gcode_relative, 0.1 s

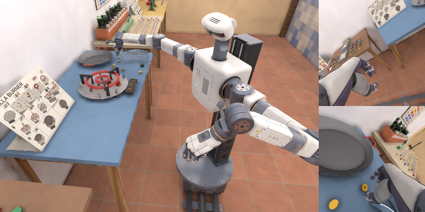R 407 -876 56, 0 0 -100, 2 -100 0, 24, tips 15 19 125, 15 74 126, 6 43 75, -10 41 66, -22 39 60. L 420 410 223, 0 -1 -100, -94 34 0, 25, tips 15 -27 124, 24 -67 126, 7 -67 126, -10 -40 66, -21 -40 60. Base. Camera 709 778 819, -30 -72 -63, -92 39 -1

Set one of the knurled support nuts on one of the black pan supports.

T1 G91 G1 X-0.2 Y0.0 Z-9.5
T2 G91 G1 X0.0 Y0.0 Z0.0 A0.0 B0.0 C0.0 S24.8
